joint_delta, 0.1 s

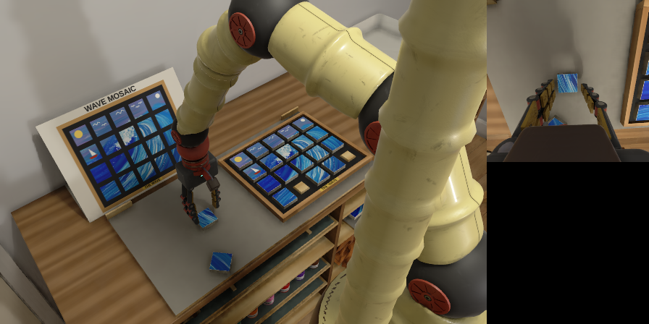R joints -25 29 36 84 0 30 8, 558 245 68, 0 0 -100, 29 -96 0, 59. Torso joints 263. Base. Camera -159 341 940, 68 -20 -70, -33 -94 -5

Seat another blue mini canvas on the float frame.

R501506501496501496498500 B500500500
